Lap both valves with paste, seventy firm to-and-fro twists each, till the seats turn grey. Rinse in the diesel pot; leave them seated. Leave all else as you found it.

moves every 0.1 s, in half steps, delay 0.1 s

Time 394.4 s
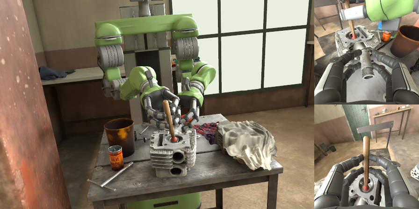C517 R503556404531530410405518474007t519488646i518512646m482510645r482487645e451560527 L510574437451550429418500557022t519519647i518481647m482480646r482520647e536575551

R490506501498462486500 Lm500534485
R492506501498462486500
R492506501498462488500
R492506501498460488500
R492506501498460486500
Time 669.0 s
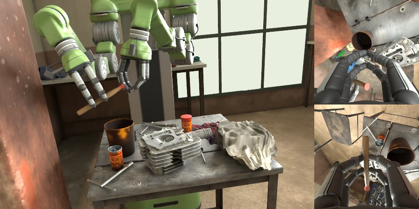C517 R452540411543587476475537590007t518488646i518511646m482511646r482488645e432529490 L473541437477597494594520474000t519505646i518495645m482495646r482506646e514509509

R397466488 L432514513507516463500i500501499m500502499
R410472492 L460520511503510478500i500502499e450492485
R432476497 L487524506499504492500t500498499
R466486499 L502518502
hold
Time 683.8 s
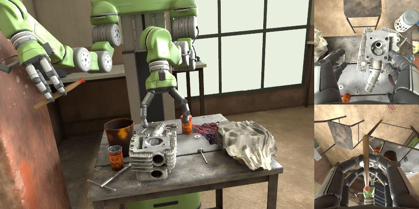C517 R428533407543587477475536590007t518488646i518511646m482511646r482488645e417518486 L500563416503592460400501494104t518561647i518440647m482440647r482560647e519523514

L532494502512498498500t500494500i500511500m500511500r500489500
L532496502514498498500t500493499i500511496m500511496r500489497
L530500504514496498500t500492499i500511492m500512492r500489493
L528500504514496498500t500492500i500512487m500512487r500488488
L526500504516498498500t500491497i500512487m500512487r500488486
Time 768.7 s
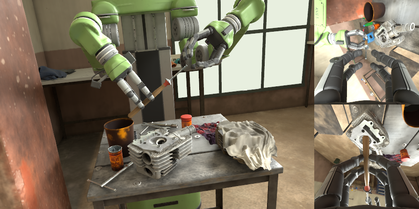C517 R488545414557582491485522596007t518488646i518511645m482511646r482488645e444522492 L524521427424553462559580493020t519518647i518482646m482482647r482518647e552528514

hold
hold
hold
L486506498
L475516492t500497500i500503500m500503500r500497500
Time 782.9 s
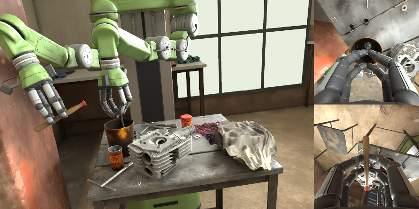C517 R427548404537591484472527592007t518488646i518511646m482511646r482488645e420515486 L461561439500600500594500465000t519509646i518493647m482495646r482506645e498516505

L502540502e498530500
L502544502
L502544502
L502536502
L503530505
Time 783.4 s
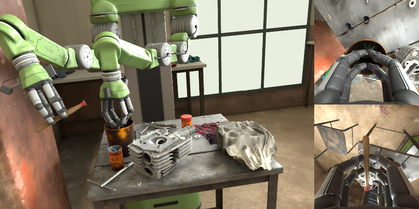C517 R427549404537591484472527592007t518488646i518511646m482511646r482488645e420516486 L461570439500600500594500465000t519509646i518493647m482495646r482506645e498523505

L501518504500508500500
L502508502499542494500
L502502502497572490500
L502498502499554494500
L501498504500514498500
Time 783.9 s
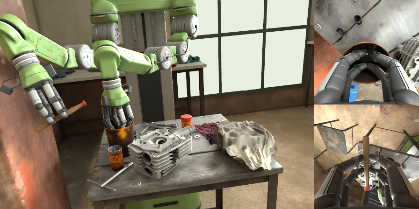C517 R427548404537591484472527592007t518488646i518511646m482511646r482488645e420516486 L461576438504600498580496440000t519509646i518493647m482495646r482506645e497526506

L503496505499462506500
L501498504501420510500e510496497
L502498502504402513500
L502496502504406513500
L502498502503442506500
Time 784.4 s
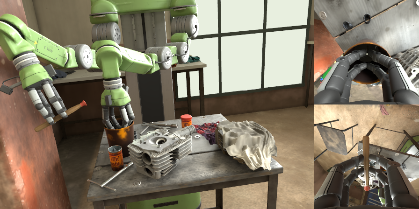C517 R427548404537591484472527592007t518488646i518511646m482511646r482488645e420516486 L461576439499600500597501476000t519509646i518493647m482495646r482506645e498526506

L501500504502486502500
L502498502499538496500
L504498503495580491500
L502496502495598489500
L503498505496594487500
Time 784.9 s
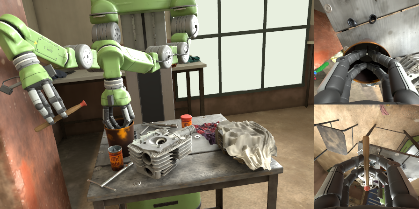C517 R427548404537591484472527592007t518488646i518511646m482511646r482488645e420516486 L461576439499600500596501472000t519509646i518493647m482495646r482506645e498525506

L502498502497558492500
L501500504500514498500
L502496502501462506500e503496496
L504498503503420510500
L502498502504402513500
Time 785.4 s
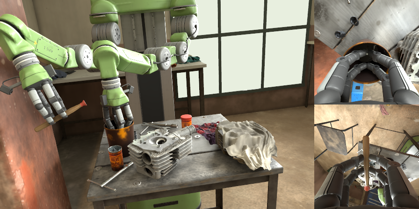C517 R427548404537591484472527592007t518488646i518511646m482511646r482488645e420516486 L461576439503600499582497442000t519509646i518493647m482495646r482506645e497527506

L501498504505406511500
L501498504503440506500
L501498504502486502500
L502498502497540495500
L502498502495580491500
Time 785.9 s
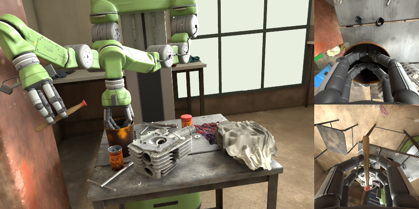C517 R427548404537591484472527592007t518488646i518511646m482511646r482488645e420516486 L461576439496600501600504501000t519509646i518493647m482495646r482506645e500524506

L502498502496598487500
L504498503496594487500
L504496503497560492500
L501498504500514498500
Re498498498 L502498502501460506500e503500494
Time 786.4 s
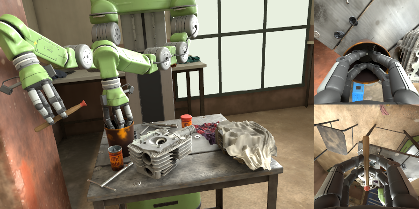C517 R427549404537591484472527592007t518488646i518511646m482511646r482488645e420516486 L461576439505600498576495435000t519509646i518493647m482495646r482506645e497527506

L502498502502420512500
L501498504504402513500
L501498504505406511500
L501498504503442506500
L502498502502486502500
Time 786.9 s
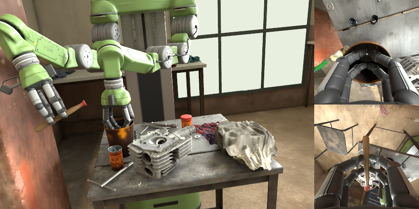C517 R427548404537591484472527592007t518488646i518511646m482511646r482488645e420515486 L461576439497600501600503493000t519509646i518493647m482495646r482506645e499525506

L502498502499538496500
L504498503495580491500
L504498503495598489500
L502498502496594487500
L501498504497558492500
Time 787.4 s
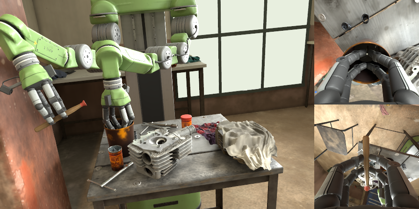C517 R427549404537591484472527592007t518488646i518511646m482511646r482488645e420515486 L461576439500600500593500463000t519509646i518493647m482495646r482506645e498526506

L501498504500514498500
L502498502501462506500
L502498502501420510500
L501498504502402512500
L501496504504406513500
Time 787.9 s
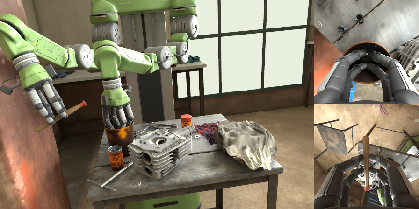C517 R427549404537591485472527592007t518488646i518511646m482511646r482488645e420515486 L461577439502600499591498458000t519509646i518493647m482495646r482506645e498525506

L501498504505442507500
L502498502502486502500
L502498502497538495500
L504498503495574491500
L502498502497556494500
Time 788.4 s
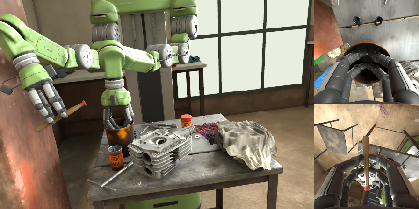C517 R427548404537591484472527592007t518488646i518511646m482511646r482488645e420515486 L461576439496600501600504496000t519509646i518493647m482495646r482506645e499524506

L502498502498520498500
hold
hold
L503498505499542496500
L504498503497578490500
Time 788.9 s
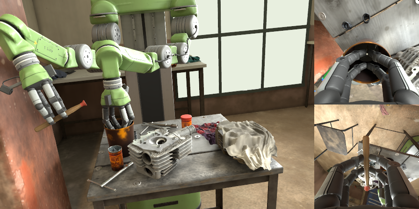C517 R427548404537591484472527592007t518488646i518511646m482511646r482488645e420515486 L461576439500600500594499465000t519509646i518493647m482495646r482506645e498525506

L502498502499558492500
L500496502500512498500
L501498504501460506500
L503498505501420510500
L504498503502402512500t500489495i500517492
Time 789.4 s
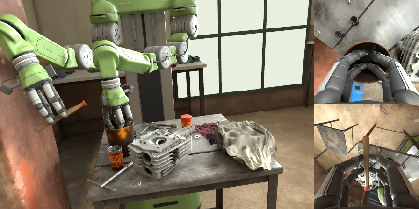C517 R426548404537591484472527592007t518488646i518511646m482511646r482488645e420515486 L461576439504600499578496437000t519509646i518493647m482495646r482506645e497525506

L502498502504406513500
L501498504505442507500
L501498504502486502500
L500498502497540495500
L502498502495582491500
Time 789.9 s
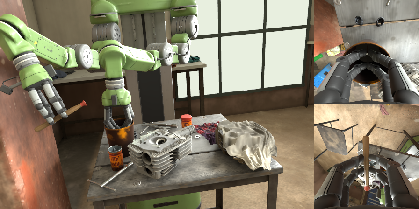C517 R427548404537591484472527592007t518488646i518511646m482511646r482488645e420515486 L461576439496600501600504501000t519509646i518493647m482495646r482506645e500523506

L502496502496598487500
L504498503496594487500
L504498503499558492500
L501498504500514498500
L502498502499460506500
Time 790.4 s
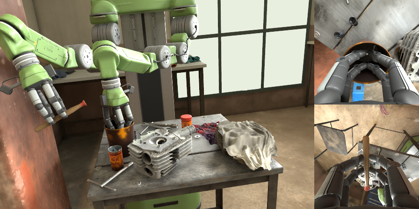C517 R427548404537591484472527592007t518488646i518511646m482511646r482488645e420515486 L461576439505600498575495434000t519509646i518493647m482495646r482506645e497525506

L501498504501420510500
L501498504504402513500
L501498504506406513500
L504498503503442506500
L502498502500486502500
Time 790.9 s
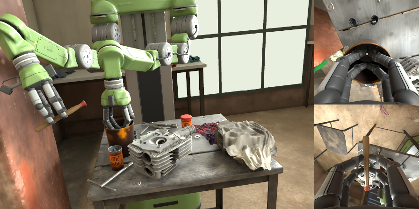C517 R427548404537591484472527592007t518488646i518511646m482511646r482488645e420515486 L461576439497600501600503493000t519509646i518493647m482495646r482506645e500522506

L502498502499540496500
L502498502495580491500
L502498502495598489500
L503500505498594488500
L504496503497558492500
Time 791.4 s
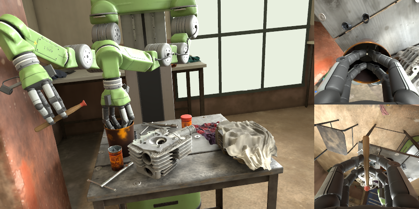C517 R427548404537591484472527592007t518488646i518511646m482511646r482488645e420515486 L461576439501600500589499454000t519509646i518493647m482495646r482506645e498523506

L502498502498514498500
L502498502499462506500
L501498504503420510500
Rt501526485i499464476m499466479r499535478 L501498504504402513500
L502498502505406511500
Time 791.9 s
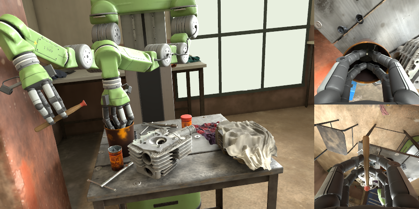C517 R427548404537591484472527592007t518488646i518511646m482511646r482488645e420515486 L461576439501600499591499458000t519509646i518493647m482495646r482506645e498522506

L502498502503442506500
L501496504502486502500
L501498504499538496500
L502498502495580491500
L502498502495598489500
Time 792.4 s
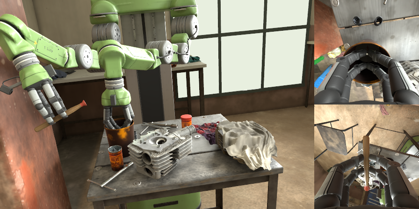C517 R427548404537591484472527592007t519488646i518512646m482511645r482488645e420515486 L461576439498600501599503489000t519509646i518493647m482495646r482506645e499520506

L504498503496594487500
L504498503497558492500
L501498504500514498500
L502498502501462506500
L502498502500420512500
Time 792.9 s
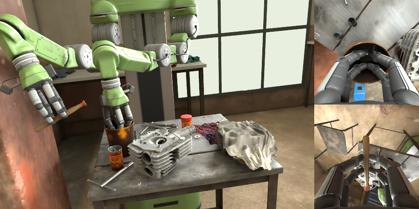C517 R427548404537591484472527592007t519488646i518512646m482511645r482488645e420515486 L461576439505600498575495434000t519509646i518493647m482495646r482506645e497523506

L501498504504402513500
L501498504507406511500
L502496502503442506500
L502498502500486502500
L502498502497538495500
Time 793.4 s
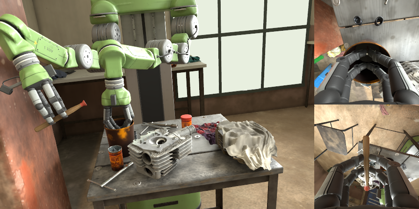C517 R427548404537591484472527592007t519488646i518512646m482511645r482488645e420515486 L461576439496600501600504500000t519509646i518493647m482495646r482506645e500519506

L504498503495580491500
L503498505496598487500
L503498505498594488500
L502498502499560492500
L502498502498514498500
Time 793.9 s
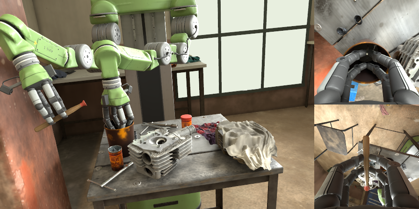C517 R427548404537591484472527592007t519488646i518512646m482511645r482488645e420515486 L461576439504600499580496439000t519509646i518493647m482495646r482506645e497522507

L502498502499460506500
L501498504502420512500
L501498504504402513500
L501498504507406511500
L502498502503442506500
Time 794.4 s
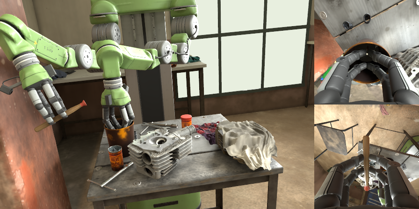C517 R427548404537591484472527592007t519488646i518512646m482511645r482488645e420515486 L461576439499600500597501476000t519509646i518493647m482495646r482506645e499520506

L502498502500486502500
L502498502497538495500
L502498502495574491500
L502498502497556494500
hold
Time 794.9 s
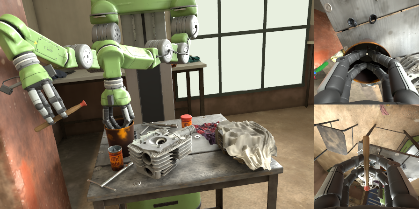C517 R427548404537591484472527592007t519488646i518512646m482511645r482488645e420515486 L461576439499600500596501473000t519509646i518493647m482495646r482506645e499519506

L503498505500504500500
L503498505
hold
L502498502500506500500
L502498502499540494500
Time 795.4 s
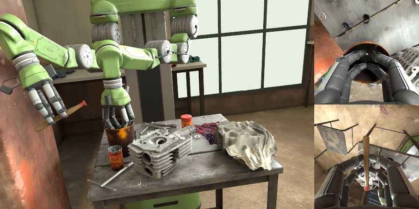C517 R427548404537591484472527592007t519488646i518512646m482511645r482488645e420515486 L461576439500600500593500464000t519509646i518493647m482495646r482506645e499520506

L502498502497572490500
L501498504497556494500
L501498504500514498500
L502498502501460506500
L502498502501420510500
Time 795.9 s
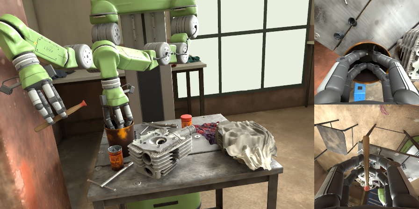C517 R427548404537591484472527592007t519488646i518512646m482511645r482488645e420515486 L461576439505600498575495434000t519509646i518493647m482495646r482506645e497521507

Re498498498 L504498503504402513500e513500494
L501498504506406513500
L501498504503442506500
L502496502500486502500
L502498502497540495500
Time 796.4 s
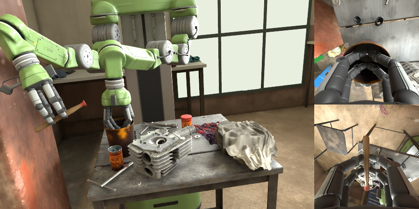C517 R427549404537591485472527592007t519488646i518512646m482511645r482488645e420515486 L461576439496600501600504498000t519509646i518493647m482495646r482506645e500520506

L502496502495574491500
L502486502497556494500
L504474503
R504496503 L503464505
L501456504500500500500
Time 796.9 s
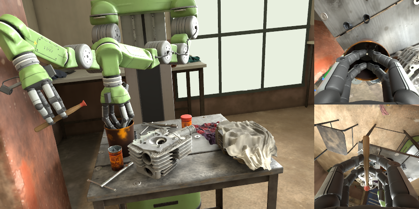C517 R426549404537591485472527592007t519488646i518512646m482511645r482488645e420515486 L461574439500600500594500465000t519509646i518493647m482495646r482506645e498520506

Rt499525486 L501452504
L502452502
L502464502
L502472502
hold
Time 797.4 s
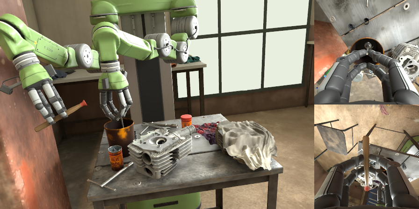C517 R427548404537591484472527592007t518488646i518511646m482511645r482488645e420515486 L461563439500600500593500465000t519509646i518493647m482495646r482506645e498512506

L501492504
R501498504
hold
L504498503
L502486502
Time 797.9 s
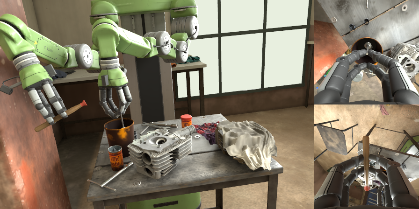C517 R427548404537591484472527592007t518488646i518511646m482511645r482488645e420515486 L461561439500600500594500465000t519509646i518493647m482495646r482506645e498511506

L502472502
L501458504
L503450505
L506452503
L512456502
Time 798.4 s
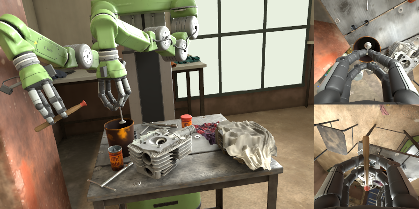C517 R427548404537591484472527592007t518488646i518511646m482511645r482488645e420515486 L461553439500600500594500465000t519509646i518493647m482495646r482506645e498505506

L533466496499498506500
R504498503 L554476491496494514500
R514498504500500498500 L566480489495492520500
R525498508499500496500 L570480489497492524500
R537500509499500496500 L568480489496490526500
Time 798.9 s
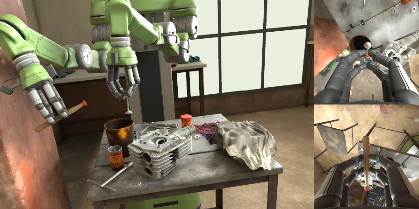C517 R428548404538591485473527592007t518488646i518511646m482511645r482488645e420515486 L470544437491600497594507468000t519509646i518493647m482495646r482506645e506503507

R543500510499500496500 L568478489494488527500
R551500511499500494500 L568476489494488529500
R557502512499498492500 L564476491494488531500
R563502511499498492500 L564476491493488533500
R565502511499500492500 L562476490493486535500
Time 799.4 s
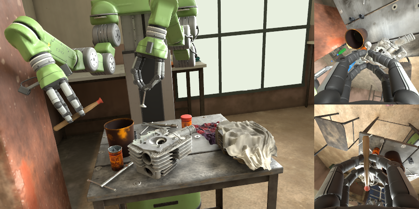C517 R440549406543589484474530592007t518488646i518511646m482511645r482488645e425519489 L488538433466593489592531477000t519509646i518493647m482495646r482506645e523508511

R569502513499500492500 L560476492493486535500
R571504514499498492500 L555476493493488535500
R571502514497498490500 L553478493493488533500
R571502514497498490500 L551478493493486533500
R569502513499500490500 L547478492492488531500
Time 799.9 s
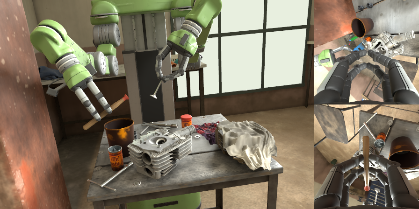C517 R457550409549586483475532591007t518488646i518511646m482511645r482488645e432525492 L501532430442578479581556484000t519509646i518493647m482495646r482506645e537513515

R567502511499500492500 L543480494494490529500
R563502511499498492500 L539482495494490527500
R557502512499498492500 L537484495494490525500
R545494512 L533486496495492520500
R532486515498500498500 L529490498496494516500
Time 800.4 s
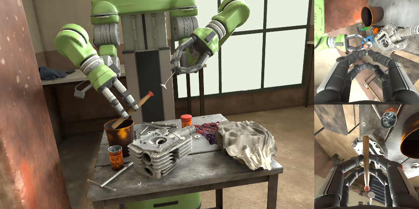C517 R477551412556581483477535591007t518488646i518511646m482511645r482488645e439529494 L514526427424556466563577488000t519509646i518493647m482495646r482506645e546518519

R522484515 L516494498499496510500
R516484512
R509492507
hold
L500498502t500490496i501518491
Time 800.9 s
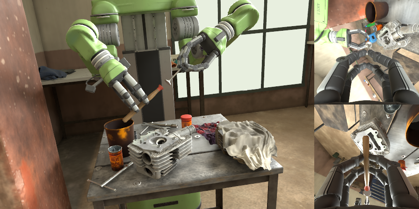C517 R483548415557580482478536591007t518488646i518511646m482511645r482488645e441530496 L518525426421550463557582489000t519509646i518493647m482495646r482506645e548519520

hold
R500498502
hold
L497498504
R498498502
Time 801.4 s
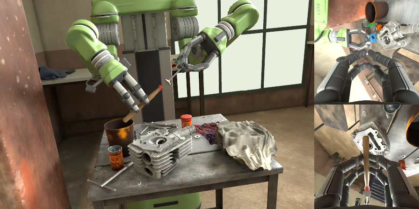C517 R483548415557580482478536591007t518488646i518511646m482511645r482488645e441530496 L518525426422550463557581489000t519509646i518494647m482495646r482506645e548519520

L498498502
hold
hold
hold
R511496512505504495500
R522494519507506493500
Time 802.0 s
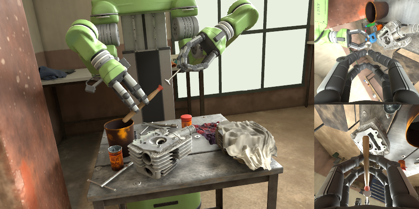C517 R483548415558580482478536591007t518488646i518511646m482511645r482488645e441529496 L518525426422550463557581489000t519509646i518494647m482495646r482506645e548519520

R518492517505504495500
R511492510
R507494505
R507494505
R507492505
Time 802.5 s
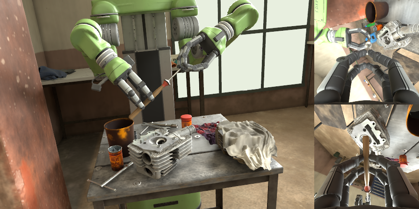C517 R487547417560578483482534592007t518488646i518511646m482511645r482488645e442530498 L518524426422550463557581489000t519509646i518494647m482495646r482506645e548519520

R507494505
R505494505 Li501515493m500513494r500488495
Li501517492m500514493r500486493
Lt500489495i501517492
R502496502500500500500 Li501517492
Li501517492
R500496502
R498498502 Lt500492497i500513494m500511495r500489495
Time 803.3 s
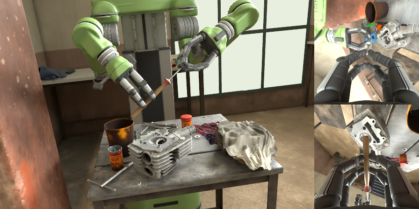C517 R488546418560579484482533593007t518488646i518511646m482511645r482488645e443529498 L518524426422550463557581489000t519509646i518494647m482495646r482506645e548519520

Lt500497499i500504498m500504498r500496498
Lt500501500i500499500m500499500r500501500
Lt500501500i500499500m500499500r500501500
Lt500502500i500499500m500498500r500502500
Lt500502500i500498500m500498500r500502500
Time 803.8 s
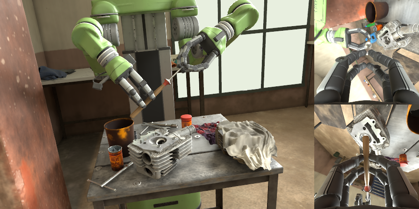C517 R488546418560579484482533592007t518488646i518511646m482511645r482488645e443529498 L518524426421550463557581489003t519511646i518492647m482493646r482508646e548519520

Lt500506500i500493500m500493500r500506500
Lt500508500i500490500m500490501r500508501
Lt500506500m500491500r500508500
Lt500502500r500505500
Li500498500r500503500
Lm500499500
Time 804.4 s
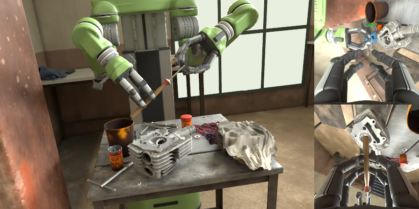C517 R488546418560579484482533592007t518488646i518511646m482511646r482488645e443529498 L518524426421550463557581489021t519519646i518482647m482483646r482516646e548519520

hold
hold
R494502499 L509492507t500506500i500494499m500494500r500507500e506504497
R488506496502504498500 L522486513t500511500i500489499m500488500r500512500
R487506494515526494500 L532482517504498503500t500516500i500484500m500483500r500517500
R487500490528550488500 L536488515511494506500t500515500i500484500m500484500r500516500
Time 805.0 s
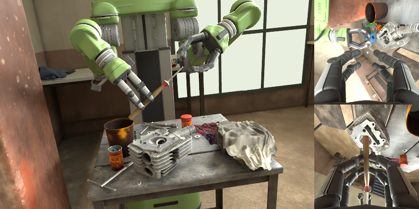C517 R486547417560578483485531594007t518488646i518511646m482511646r482488645e442530497 L521523428421550463557582489035t519526647i518475646m482475646r482525646e549520520

R491496491535564483500 L526518502534486515500
R495492491535570481500 L514550486553478523500i500494500
R497492492537572477500 L501566478563474527500
R499492492538570475500 L495572475565474527500
R499490494536570473500 L491572475563472529500
